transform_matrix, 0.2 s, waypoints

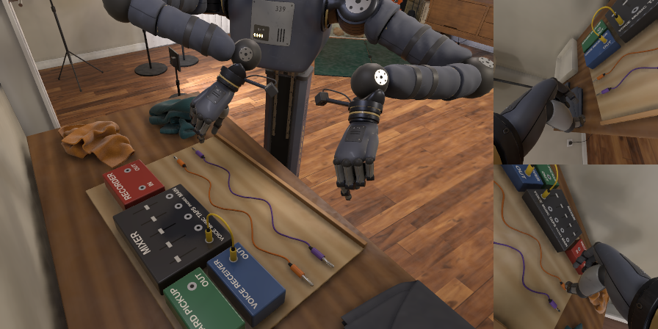R 431 -51 157, -9 -31 -95, 97 -22 -2, 21, tips 15 20 125, 15 68 126, 6 44 75, -10 40 66, -21 39 60. L 502 328 166, 13 30 -95, -97 22 -7, 17, tips 15 -24 124, 16 -68 125, 6 -44 75, -10 -40 66, -21 -39 60. Base. Camera 1065 330 639, -72 -31 -62, -40 92 0
right matrix: 0.205 0.974 -0.092 0.431 0.923 -0.224 -0.314 -0.051 -0.326 -0.021 -0.945 0.157; gripper: 0.021; thumb: 0.015 0.020 0.125; index: 0.015 0.068 0.126; middle: 0.006 0.044 0.075; ring: -0.010 0.040 0.066; little: -0.021 0.039 0.060
left matrix: -0.187 -0.973 0.131 0.502 -0.929 0.219 0.299 0.328 -0.320 -0.066 -0.945 0.166; gripper: 0.017; thumb: 0.015 -0.024 0.124; index: 0.016 -0.068 0.125; middle: 0.006 -0.044 0.075; ring: -0.010 -0.040 0.066; little: -0.021 -0.039 0.060
base: 0.000 0.000 0.000

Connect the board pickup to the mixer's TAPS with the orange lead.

right matrix: 0.255 0.959 -0.127 0.430 0.871 -0.285 -0.401 -0.078 -0.420 -0.008 -0.907 0.128; gripper: 0.008; thumb: 0.015 0.030 0.123; index: 0.016 0.055 0.123; middle: 0.006 0.044 0.073; little: -0.021 0.039 0.059
left matrix: -0.233 -0.956 0.178 0.534 -0.884 0.284 0.372 0.309 -0.406 -0.071 -0.911 0.134; gripper: 0.014; thumb: 0.015 -0.027 0.124; index: 0.016 -0.066 0.125; ring: -0.010 -0.041 0.066; little: -0.021 -0.038 0.060
